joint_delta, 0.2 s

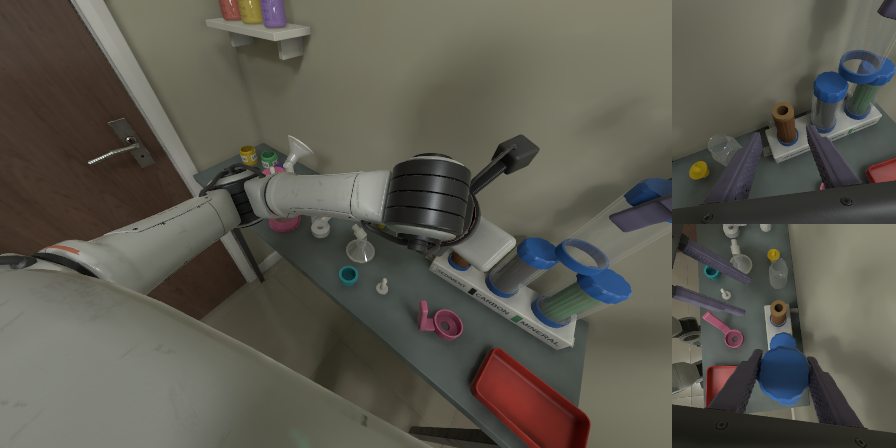R joints 119 57 -94 97 -66 89 -15, 481 -237 308, 18 29 -94, 85 -53 0, 58. L joints 68 13 -68 121 -144 93 58, 460 -80 199, 61 -38 -69, -53 -85 0, 60. Torso joints 390. Base. Camera 142 31 507, 61 27 -75, 40 -92 0

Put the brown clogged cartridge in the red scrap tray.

R500501500500501500499490 L482494478453467447484500 B500500500
